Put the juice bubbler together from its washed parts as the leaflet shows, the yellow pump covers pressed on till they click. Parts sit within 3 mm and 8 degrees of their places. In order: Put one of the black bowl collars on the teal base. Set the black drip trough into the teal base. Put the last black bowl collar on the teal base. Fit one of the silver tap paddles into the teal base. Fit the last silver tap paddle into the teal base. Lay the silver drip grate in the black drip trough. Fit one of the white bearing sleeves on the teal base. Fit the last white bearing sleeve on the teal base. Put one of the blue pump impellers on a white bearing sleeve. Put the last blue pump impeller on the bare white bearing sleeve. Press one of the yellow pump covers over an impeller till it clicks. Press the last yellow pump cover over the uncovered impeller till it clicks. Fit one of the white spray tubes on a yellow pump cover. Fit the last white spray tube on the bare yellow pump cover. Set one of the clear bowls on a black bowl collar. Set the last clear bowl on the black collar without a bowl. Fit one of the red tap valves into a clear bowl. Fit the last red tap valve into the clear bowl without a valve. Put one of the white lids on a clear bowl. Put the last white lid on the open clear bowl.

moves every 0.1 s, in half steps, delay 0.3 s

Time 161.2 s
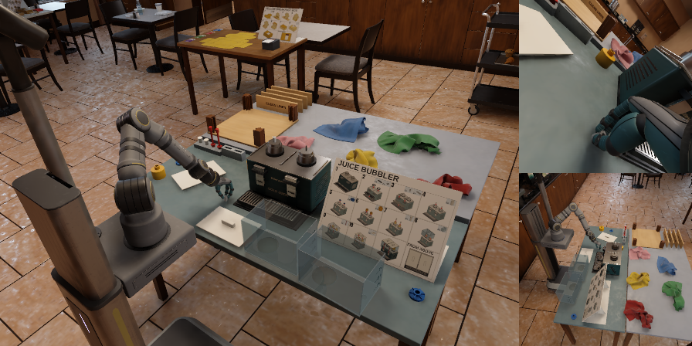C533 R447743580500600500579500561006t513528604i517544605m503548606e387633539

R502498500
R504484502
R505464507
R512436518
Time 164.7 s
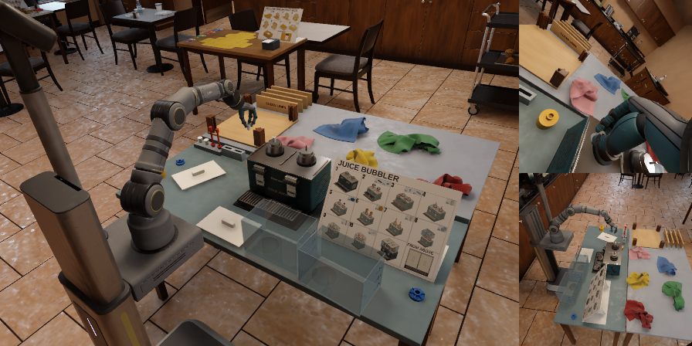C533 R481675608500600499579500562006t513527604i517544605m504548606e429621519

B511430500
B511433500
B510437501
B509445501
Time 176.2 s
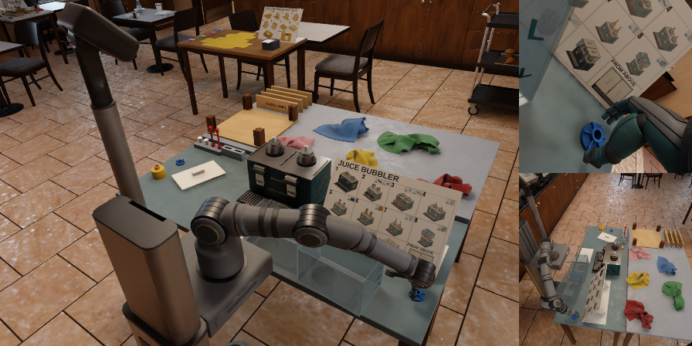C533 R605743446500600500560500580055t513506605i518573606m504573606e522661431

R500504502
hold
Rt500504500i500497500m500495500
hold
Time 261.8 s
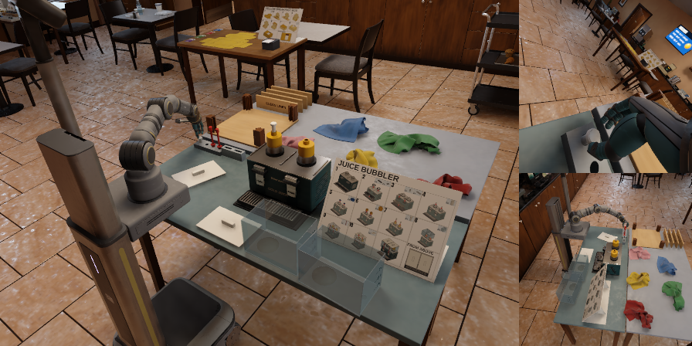C533 R405732701500600500512500599034t513516604i517563605m503563605e391651605

hold
hold
hold
Rt500503500i500498500m500497500
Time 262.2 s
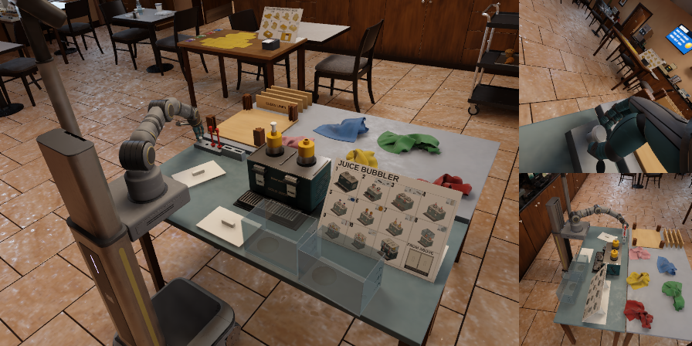C533 R405735701500600500512500599034t513516604i517563605m503563605e391653605

Rt500505500i500495500m500495500
Rm500495500
Rt499504500i500495500m500495500
Rt499504500i500495500m500494500
Rt500504500i500495500m500494500
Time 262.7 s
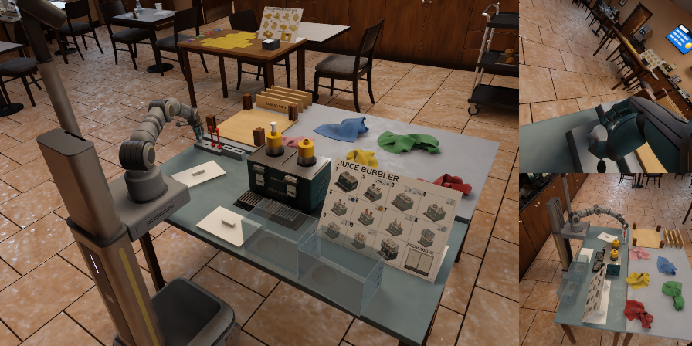C533 R405735701500600500512500599027t513520604i517559605m503559605e391653605

Rt500499500i500495500m500494500
Rt500504499i500499499m500499499
Rt501508498i500498499
hold
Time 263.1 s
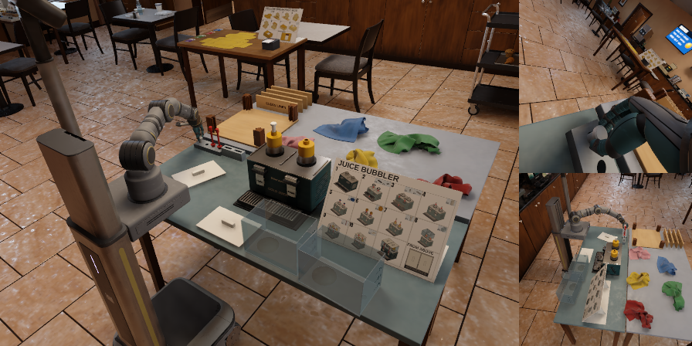C533 R405735701500600500512500599022t513521605i517555606m503554606e391653605

Rt500509498i500496499m500497499
Rt500506499
Rt500505499i500496499
hold
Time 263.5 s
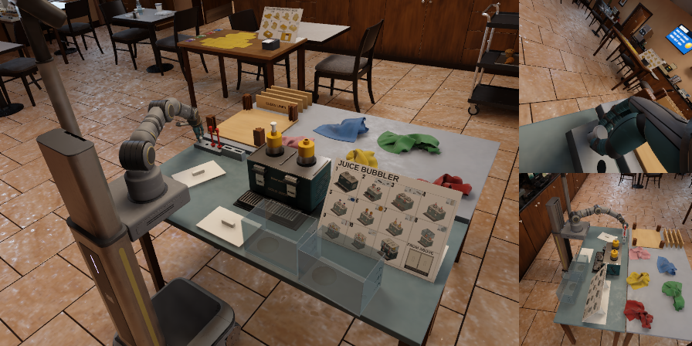C533 R405735701500600500512500599021t513522604i518556605m503556605e391653605

hold
R502484500
R502466500
R504440498
R507422495
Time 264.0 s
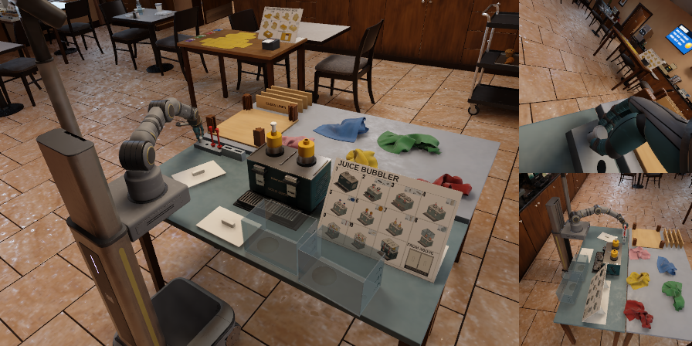C533 R405735701500600500512500599021t513522604i518555605m503555606e391653605

R516402488
R525390479
R538386468
R549386461t500506499
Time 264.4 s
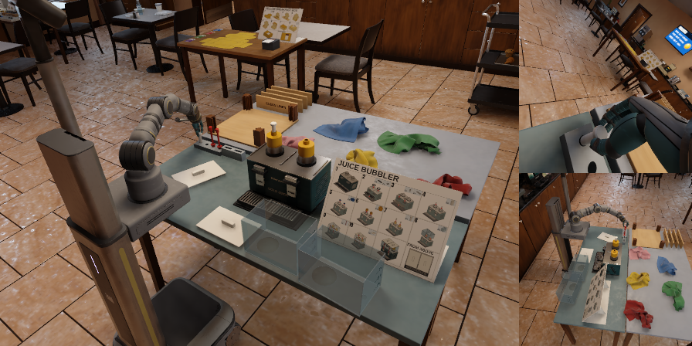C533 R405725701500600500512500599021t513522604i518555605m503555606e391645603

R558392454t500507499
R562396451t500508498i500496499
R560404453
R558414454
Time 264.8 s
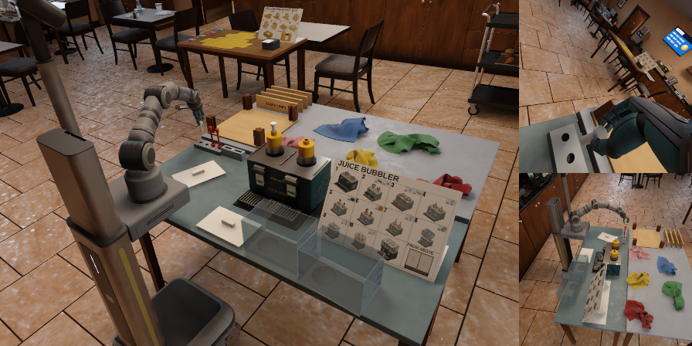C533 R411706696500600500512500599021t513522604i518555605m503555605e394631596

R547430463
R536446470
R524464481
R518474486
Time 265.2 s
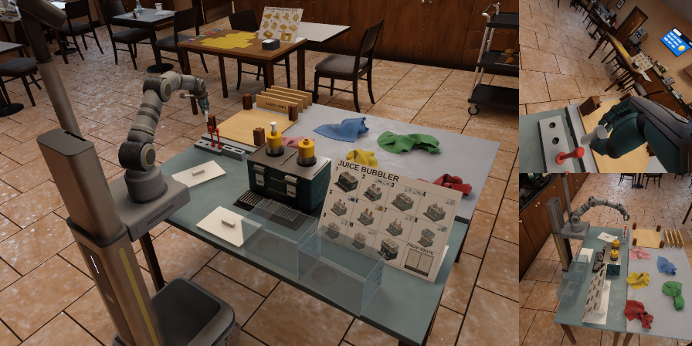C533 R421690688500600500512500599020t513522604i518555605m503555606e398622588

R513484491
R509488493
hold
R502496498
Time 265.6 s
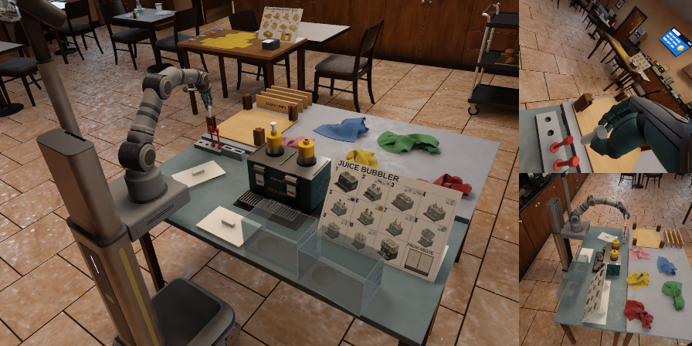C533 R425684684500600500512500599020t513522604i518555605m503555606e399620586

hold
hold
hold
B499497500
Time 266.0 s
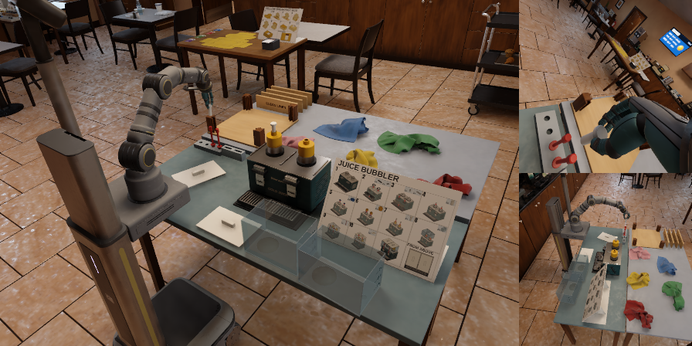C533 R426683684500600500512500599020t513522604i518555605m503555606e399620586

B496488500
B490474500
B485460500
B481449500
B479442500
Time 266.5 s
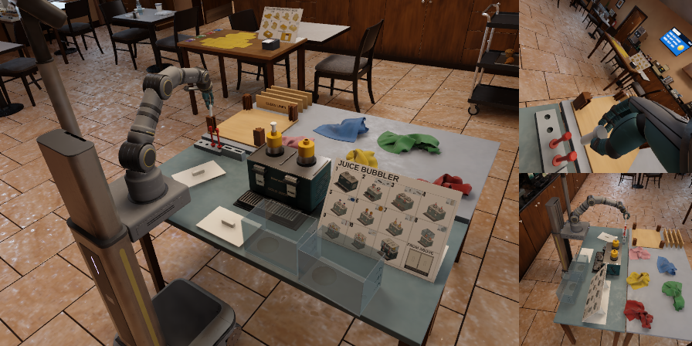C533 R428684681500600500512500599020t513522604i518555605m503555606e402620581

B478439501
B478440501
B480444500
B483453500
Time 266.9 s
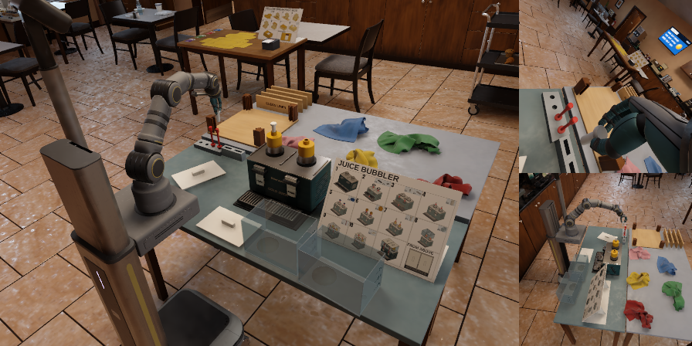C533 R441683660500600500512500599020t513522604i518555605m503555606e415620562

B487464500
B492478500
B497488500
B500485500
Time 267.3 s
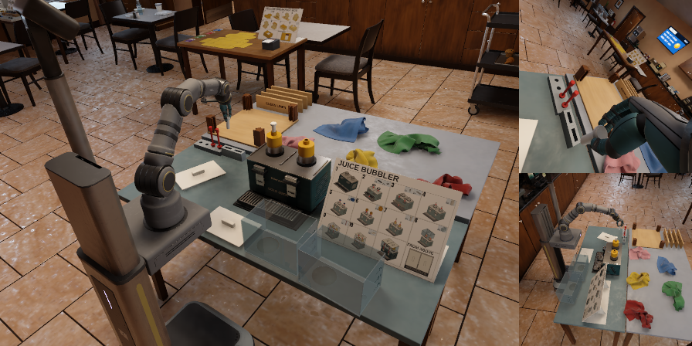C533 R453683641500600500512500599020t513522604i518555605m503555606e426620544

B501472500
B501460500
B501459501
B501469501
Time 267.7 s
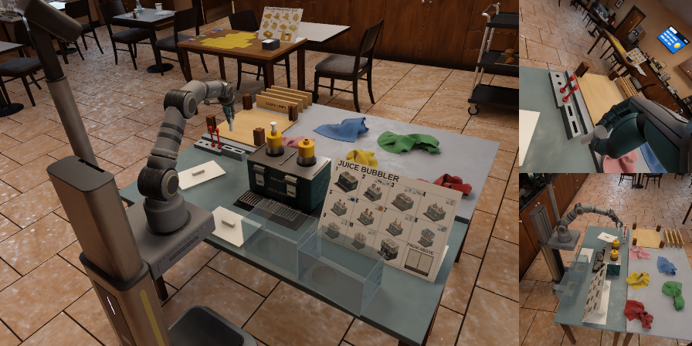C533 R457684639500600500512500599020t513522604i518555605m503555606e431620539

hold
R496500504
hold
hold
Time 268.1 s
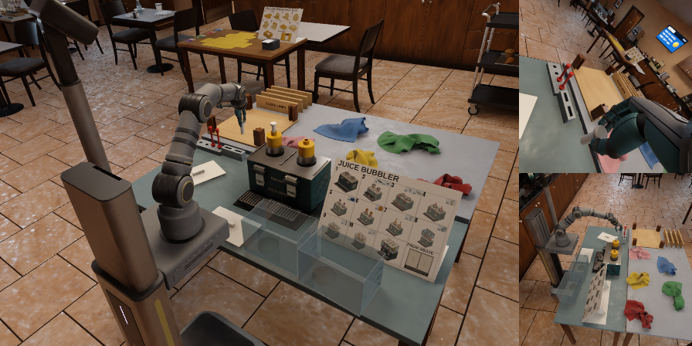C533 R469683630500600500512500599020t513522604i518555605m503555606e441620532

hold
hold
hold
R515490494t499507498m501496498
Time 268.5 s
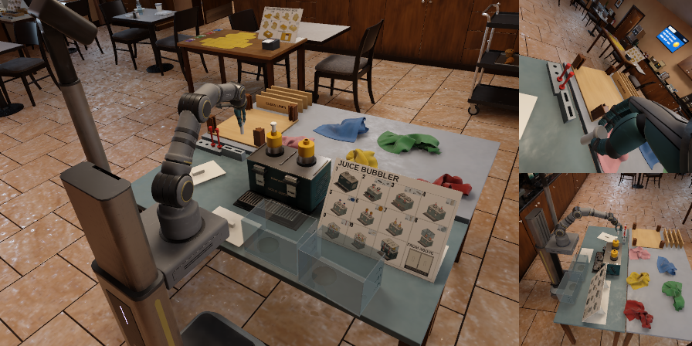C533 R468683631500600500512500599020t513522604i518555605m503555606e441620532

R531480490
R561466481
R584460473
R608458468
R621460464
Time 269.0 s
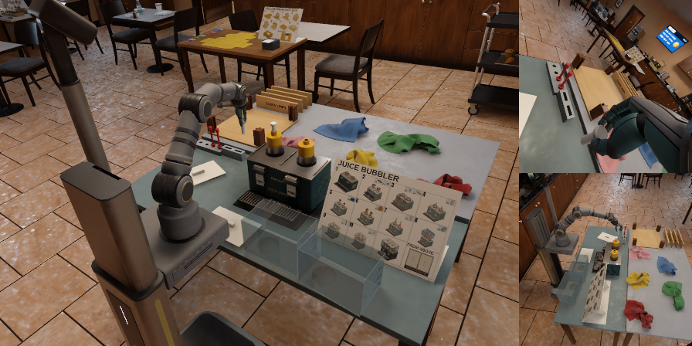C533 R470681630500600500512500599020t512522604i518555605m504555605e443620531

R627462460
R626464452
R622466440
R613466427t501507499i499496499m500496499
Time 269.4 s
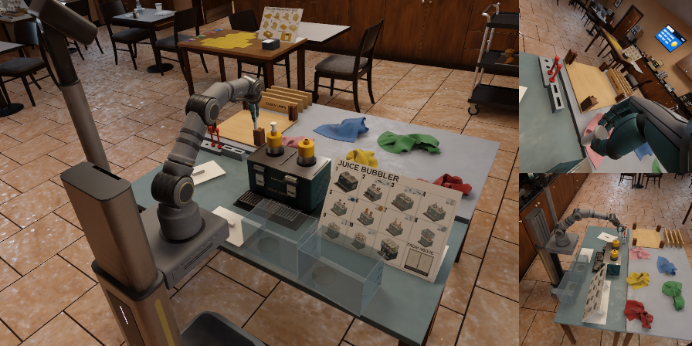C533 R488674625500600500512500599020t512522604i518555605m504555605e451623530

R603464413
R592464404
R583464395
R575468388t501506499i500498500m500497499
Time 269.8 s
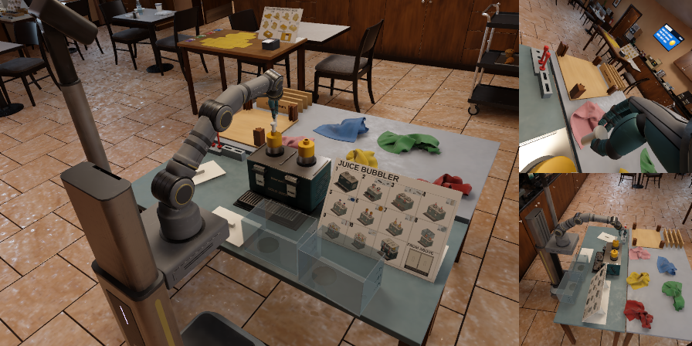C533 R508669615500600500512500599020t512522604i518555605m504555605e460627527

R569474387500502502500
R563480391
R553492407t500506499i500497499
R543502428
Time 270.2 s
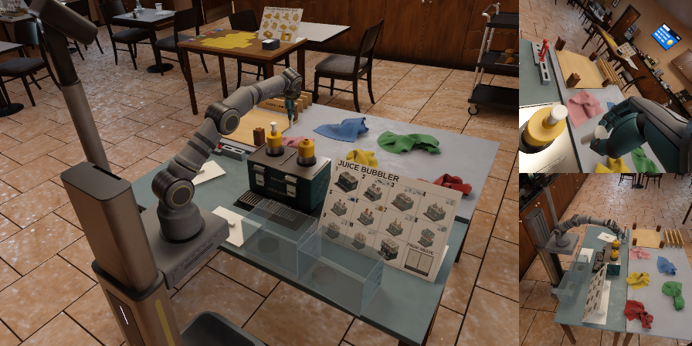C533 R524662594500600500512500599021t513522604i517555605m504555605e464624518

R527512455
R517516474
R508516487
R505514495
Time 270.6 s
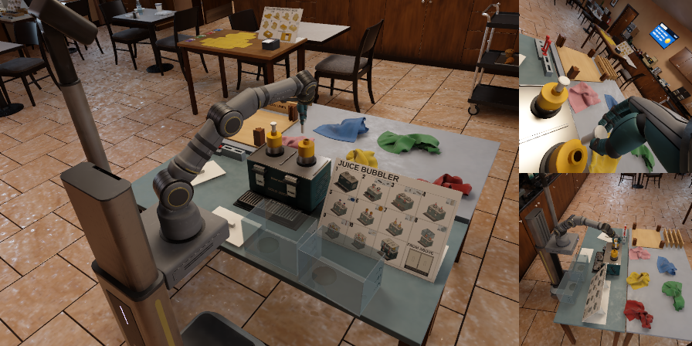C533 R532662582500600500513500599021t513522605i518555605m504555605e467622512

hold
R500504500
hold
hold
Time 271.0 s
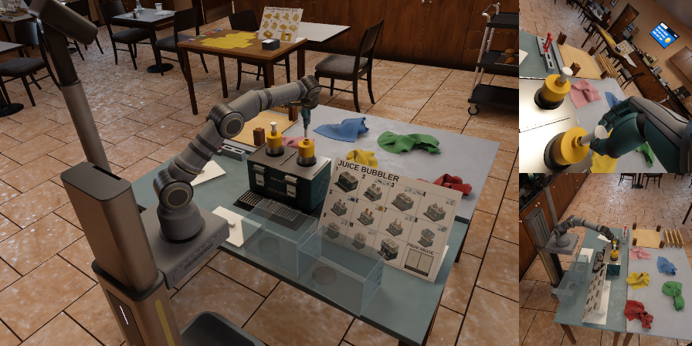C533 R533664579499600500513500599021t513522605i518555605m504555605e467622511

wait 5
R500504502
R500510504
R500514504
R500512502
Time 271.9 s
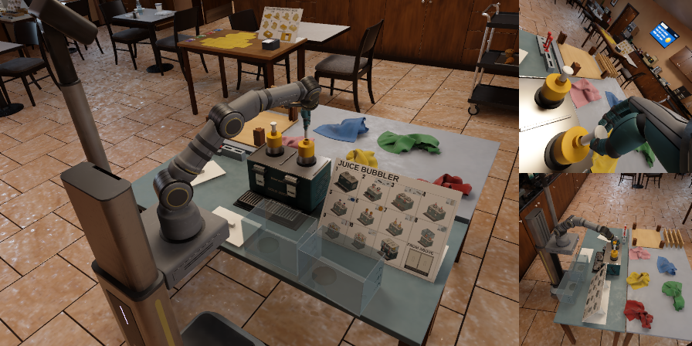C533 R533665579499600500513500599021t513522605i518555605m504555605e467622511

R500508502
R500506500
R500504500
R500504500
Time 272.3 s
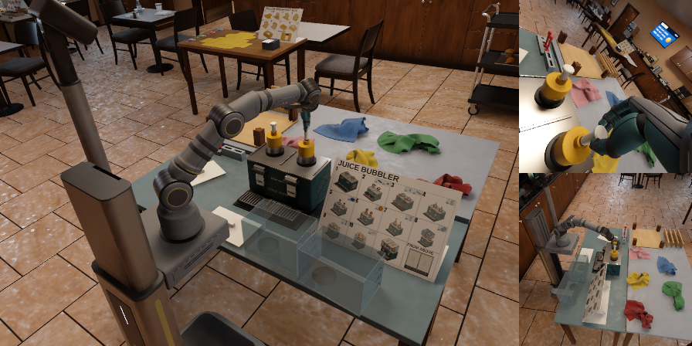C533 R533667580499600500513500599021t513522605i518555605m504555605e467622511

hold
R502502502
R500500500
R498500500
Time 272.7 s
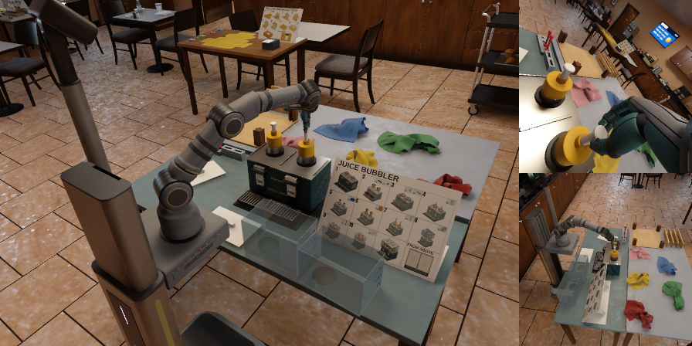C533 R533668580499600500513500599021t513522605i518555605m504555605e467622511

R498500498
R500502498t499506499
R502502498
R502504500
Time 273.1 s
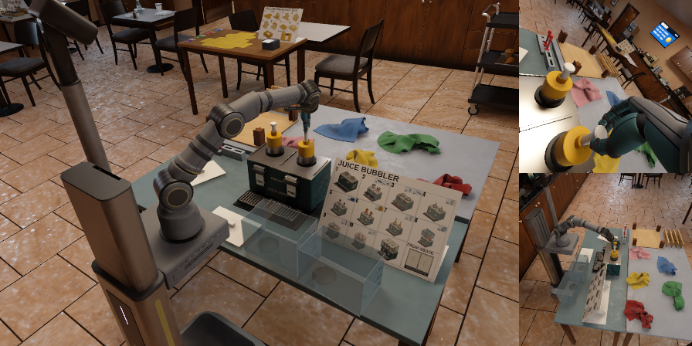C533 R533668580499600500513500599021t513522605i518555605m504555605e467622511

hold
hold
hold
hold
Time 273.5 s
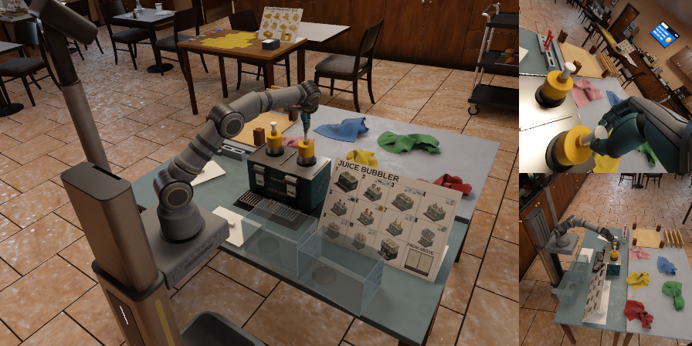C533 R533669580499600500513500599021t512522605i518555605m504555605e467622511

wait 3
R500506500498500500500
R500514502
R500516502496500500500
R500514500t500505499i500498500m500498500
Rt500502500i500499500m500499500
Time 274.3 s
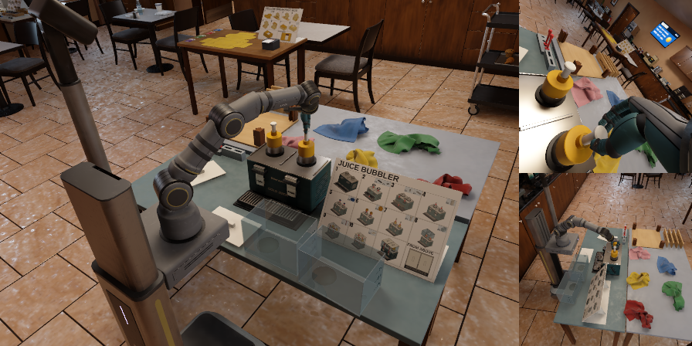C533 R533670580499600499513501599021t512522605i518555605m504555605e467622511

Rt500499500i500501500m500501500
Rt500498500i500501500
R500500500t500498500i500502500m500502500
Rt500497500i500503500m500503500
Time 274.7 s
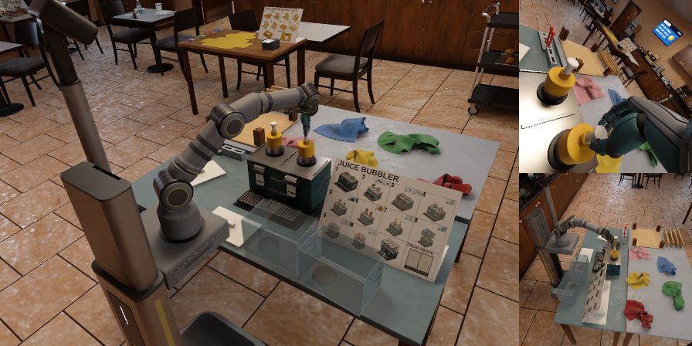C533 R533671580500600498513502599022t512521605i518555605m504555606e467623511

Rt500495500i500506500m500506500
Rt500496500
Rt500498500
hold
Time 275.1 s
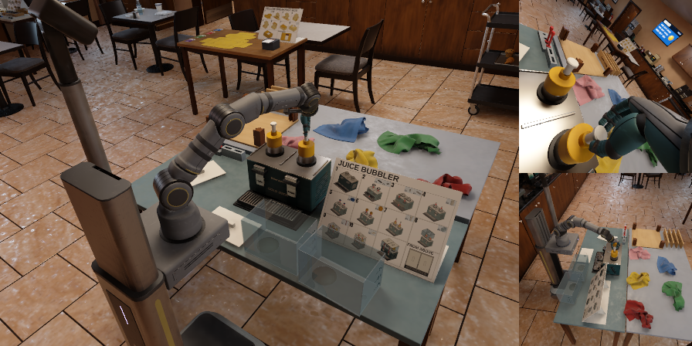C533 R533671580500600498513502599028t512518605i518559605m504559606e467623511

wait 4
R500484496
R497470490500502500500
R490462463500508502500
R480468431497514506500
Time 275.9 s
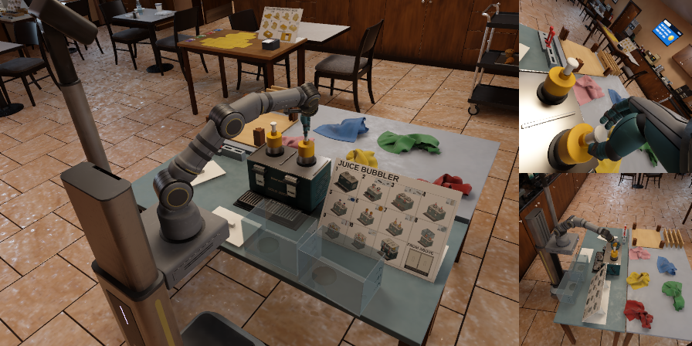C533 R533671580500600498513502599034t512516605i518562605m504562606e467623511

R471490402497518508500
R465512385495520509500t501505500i500497500m500496500
R463532381495520509500t501506500i500495500m500494500
R463544381495520509500i500495500
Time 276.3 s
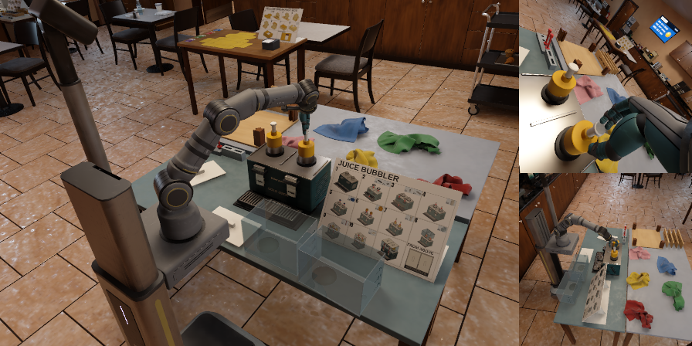C533 R530666571497600497519503598034t512516605i518562605m504562606e462615506

R465550383497522510500t500505499m500498499
R465554385497522512500t500501500m500499500
R467558387497522512500
R467564389495520511500
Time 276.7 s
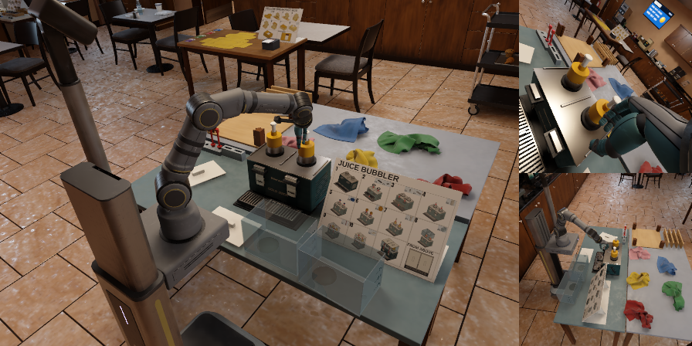C533 R524673550492600496531506595023t513521605i518557605m504557606e452607497

R470572394497520510500
R471580402497520512500
R476586413497522510500
R478588427497520510500
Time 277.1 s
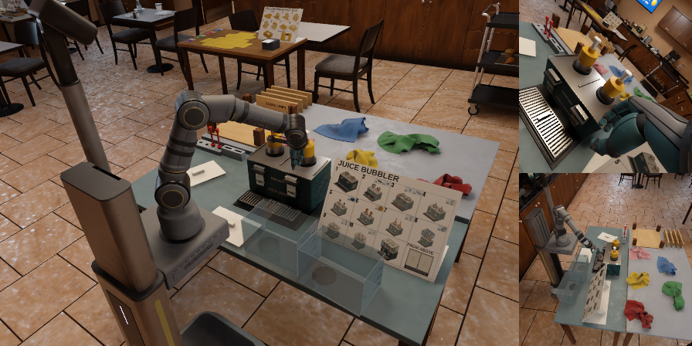C533 R518683531486599496542510590023t513522605i518557605m504557606e447604492

R482578444497516508500
R488562460499512506500
R493544475500508504500
R496530485500506502500
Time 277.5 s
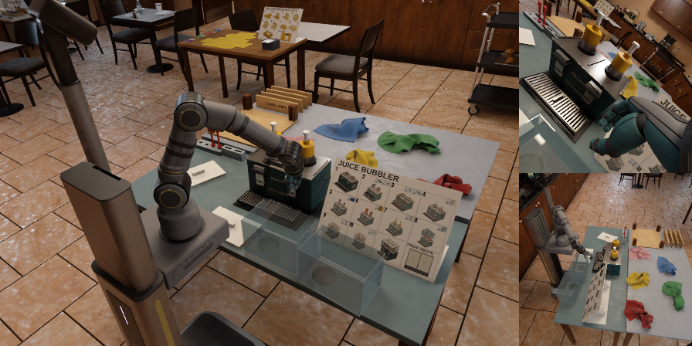C533 R514698518480598497552513584023t513522605i518557605m504556606e448605490

R497520492
R499514494500502502500
hold
hold
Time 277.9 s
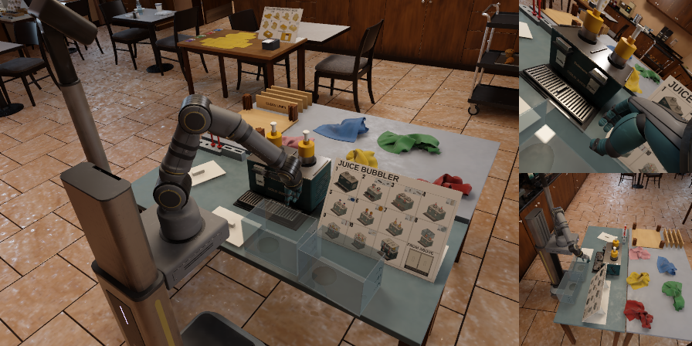C533 R513704514478597498555514582023t513522605i518557605m504556606e451606489

hold
hold
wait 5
R502516500498500500500
R502536500
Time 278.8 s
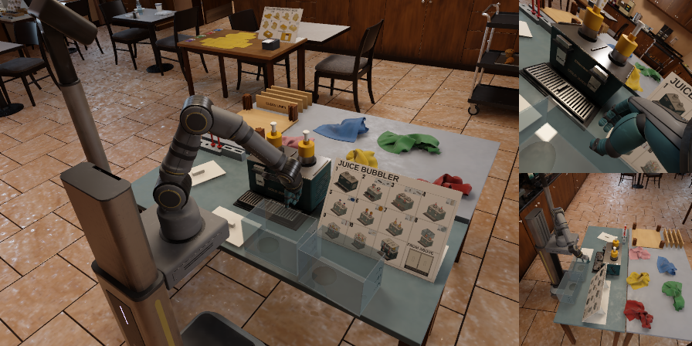C533 R513705514477597498555515582023t513522605i518557605m504556606e452606489

R502564500498502500500
R500580500
R500582500
R500574500
R500556502
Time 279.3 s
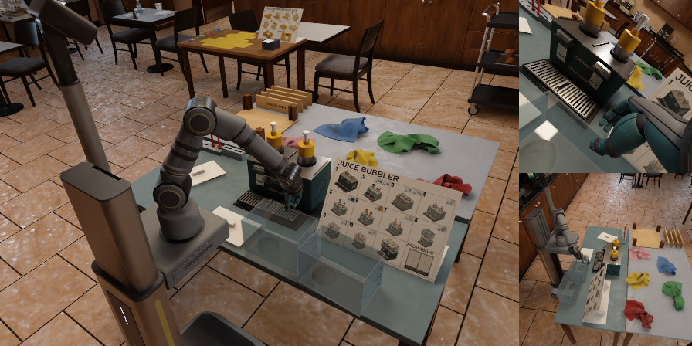C533 R513712514477597497556516582023t513522605i518557605m504556606e457609488

R500540502
R500526500
R500516500
hold
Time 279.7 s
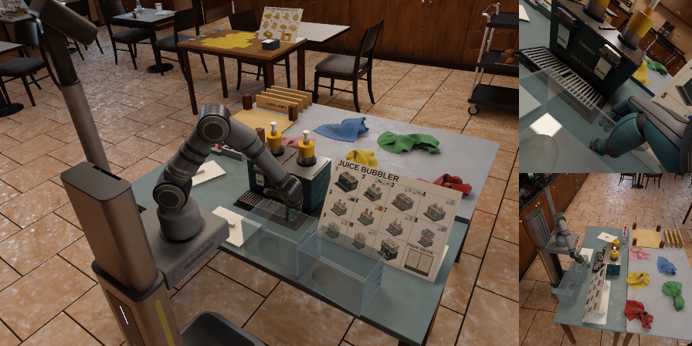C533 R513724514477597497556516581023t513522605i518557605m504556606e464614487

hold
hold
Rt500504500i500497500m500496500
Rt500506500i500495500m500494500
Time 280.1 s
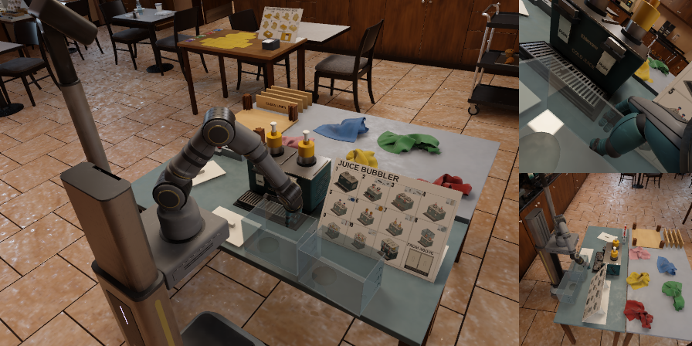C533 R513727513477597497556516581023t513522605i518557605m504556606e465615486

Ri500495500
Rt500506500i500495500m500494500
Rt500506500i500495500m500494500
Rt500506500i500495500m500494500
Rt500500499i500494500m500494500
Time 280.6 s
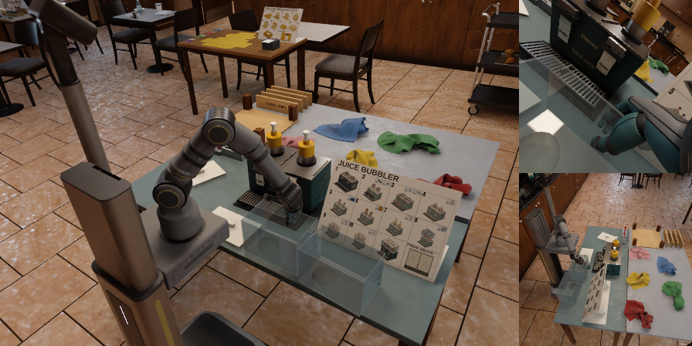C533 R513727513477597497556516581013t513527605i518552605m504551606e465615486

Ri500494500m500498499
Ri500494500m500499499
Rt502519493i499490495m500493496
Rt504535482i498481488m501487493
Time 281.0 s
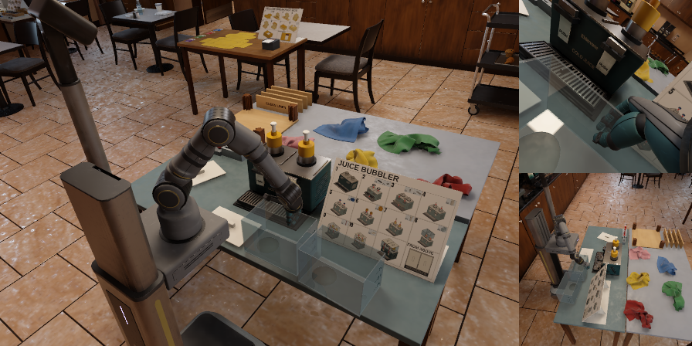C533 R513727513477597497556515581003t513531605i518547606m503546607e465615486

Rt507542471i498474481m501483490
Rt506539473
Ri498474483
hold
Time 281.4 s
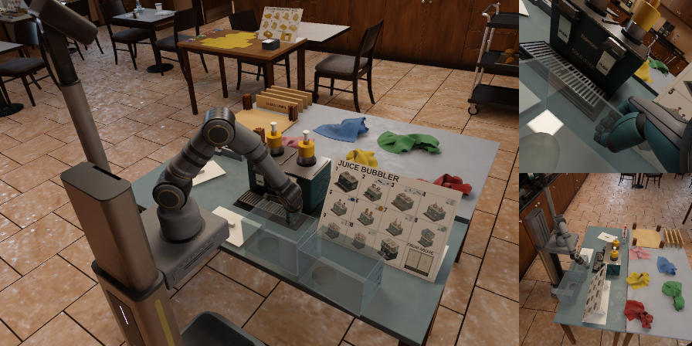C533 R513727513477597497556515581000t513534603i518544605m503545605e465615486

hold
R502484502
R500464502
R498434504498512500500
R491410505498524502500
R487388511498536502500
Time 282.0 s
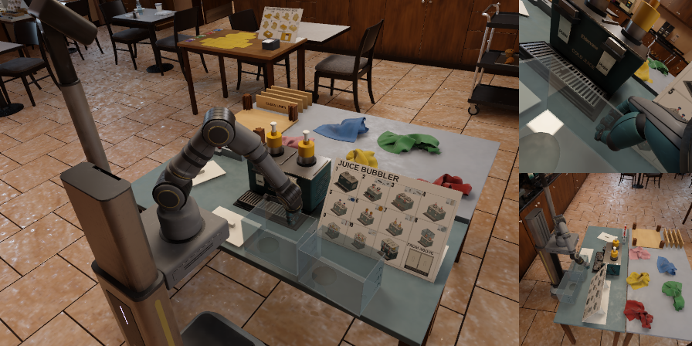C533 R513726514478597498556515581000t513535603i517544604m504545605e464614486

R484378514498544502500
R485376522498546502500
R487378529500548502500
R489382539500548502500
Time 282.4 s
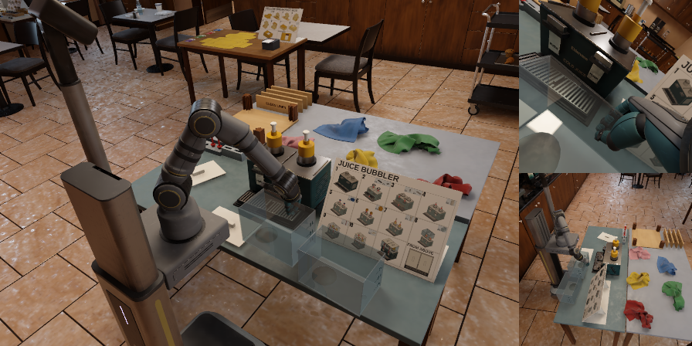C533 R511711515478597501567515573000t513535603i517544604m504545605e449605489

R491386547500548502500
R493392558498548502500
R496398566498548502500
R499404576498548502500
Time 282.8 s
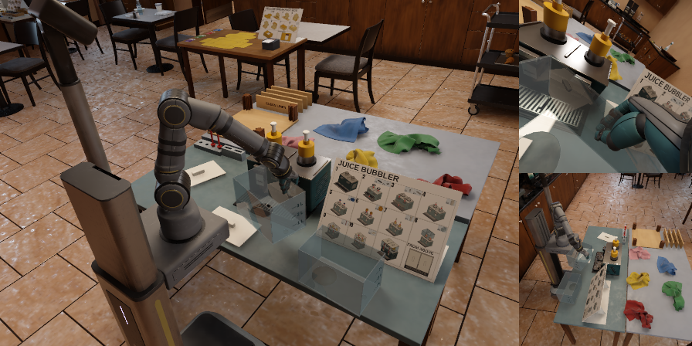C533 R509691520479598507585514551000t513535603i517544604m504545605e431600490

R500408585500548502500
R502414589500548502500
R501416593500548502500
R503418593500548502500
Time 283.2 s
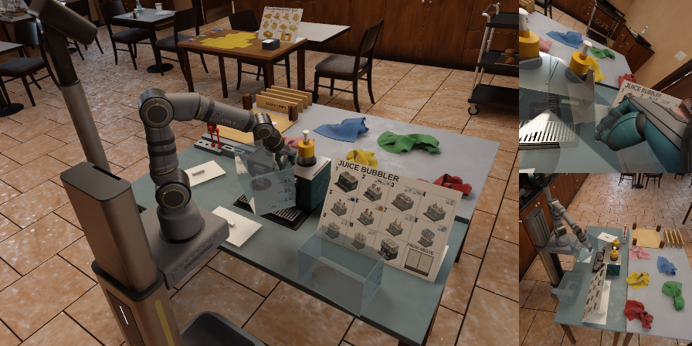C533 R508674532482598512595514526000t513535603i517544604m504545605e423599490

R503420595502548502500
R503420595502548502500
R503420595502550502500
R503422597500548502500
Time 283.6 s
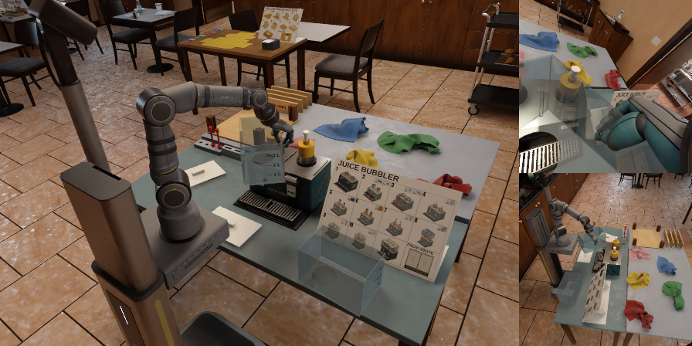C533 R508660547486598516599514499000t513535603i517544604m504545605e427600492

R503428599502548500500
R503446599502546500500
R501468593502544500500
R500496570502536502500
